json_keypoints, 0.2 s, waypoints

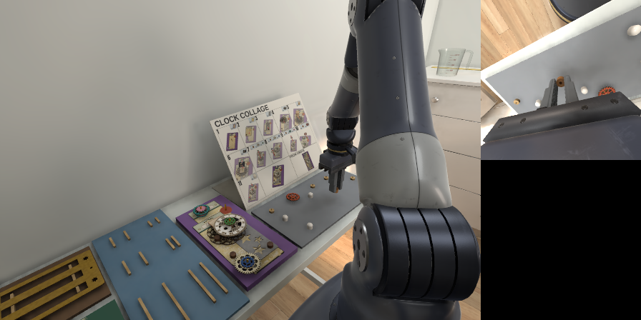R 369 -338 60, -1 -1 -100, 12 99 -1, 16. Base. Camera -15 310 537, 71 -54 -46, -63 -77 -7
{"arm": {"points": [370.1, -337.2, 179.8, 366.9, -356.2, 60.0, 371.2, -320.5, 59.6]}, "base": [0.0, 0.0, 0.000]}

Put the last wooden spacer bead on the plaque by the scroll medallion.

{"arm": {"points": [388.6, -287.1, 181.3, 386.0, -297.1, 61.3, 391.1, -277.5, 61.3]}}
